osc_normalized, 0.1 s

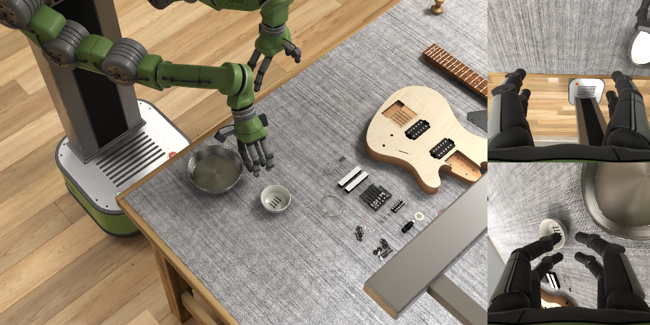R 720 52 77, 49 -13 -86, -84 19 -51, 20, tips 18 -18 146, 18 18 147, -18 17 146, -18 -18 146. L 570 239 192, 0 0 -100, 0 -100 0, 126, tips 18 74 147, 18 -74 147, -18 -74 147, -18 74 147. Camera 1434 -592 1523, -43 36 -83, 66 75 -2

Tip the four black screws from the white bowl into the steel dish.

[0.016, 0.003, 0.002, -0.005, 0.003, 0.020, 0.65, 0.000, 0.000, 0.000, 0.000, 0.000, 0.000, 0.000, 0.000, 0.000, 0.000, 0.000, 0.000, 0.000, 0.000, 0.000, 0.000, 0.000, 0.000, -1.00, 0.000, 0.000, 0.000, 0.000, 0.000, 0.000, 0.000, 0.000, 0.000, 0.000, 0.000, 0.000]
